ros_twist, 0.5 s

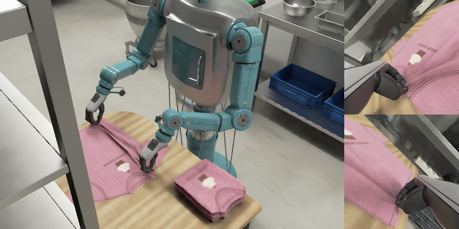R 503 -193 822, 0 0 -100, 100 1 0, 0, tips 17 44 121, 21 58 124, 5 57 123. L 503 185 820, 0 0 -100, -100 0 0, 1, tips 16 -42 122, 20 -58 125, 4 -57 124. Base. Camera 1082 957 1848, -52 -58 -62, -74 67 0

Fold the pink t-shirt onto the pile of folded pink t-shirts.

right_twist: {linear: {x: 0.019, y: -0.002, z: 0.051}, angular: {x: -0.01, y: 0.01, z: 0.00}}
right_gripper: {position: 0.000}
right_thumb: {thumb_x: 0.000, thumb_y: 0.000, thumb_z: 0.000}
right_index: {index_x: 0.000, index_y: -0.004, index_z: -0.001}
right_middle: {middle_x: 0.000, middle_y: -0.002, middle_z: 0.000}
left_twist: {linear: {x: 0.016, y: 0.001, z: 0.051}, angular: {x: 0.00, y: 0.00, z: 0.00}}
left_gripper: {position: 0.000}
left_thumb: {thumb_x: 0.001, thumb_y: -0.002, thumb_z: 0.001}
left_index: {index_x: 0.000, index_y: 0.000, index_z: 0.000}
left_middle: {middle_x: 0.000, middle_y: 0.000, middle_z: 0.000}
cmd_vel: {linear: {x: 0.000, y: 0.000}, angular: {z: 0.000}}
